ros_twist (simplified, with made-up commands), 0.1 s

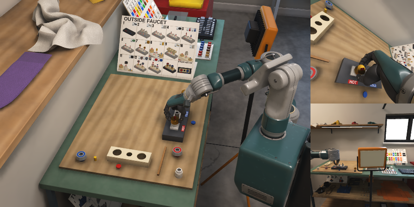R 495 -199 88, -1 -1 -100, 100 9 -1, 29, tips 15 25 124, 23 69 125, 7 68 125, -10 40 60, -21 40 55. Base. Camera -121 940 1152, 42 -67 -60, -85 -53 0

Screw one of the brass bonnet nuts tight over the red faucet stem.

twist: {linear: {x: 0.000, y: 0.000, z: 0.000}, angular: {x: -0.02, y: -0.02, z: -1.80}}
gripper: {position: 0.014}
thumb: {thumb_x: 0.009, thumb_y: 0.010, thumb_z: -0.010}
index: {index_x: 0.000, index_y: -0.010, index_z: -0.010}
middle: {middle_x: -0.002, middle_y: -0.011, middle_z: -0.010}
ring: {ring_x: 0.001, ring_y: 0.010, ring_z: -0.014}
little: {little_x: 0.001, little_y: 0.005, little_z: -0.013}
cmd_vel: {linear: {x: 0.000, y: 0.000}, angular: {z: 0.00}}
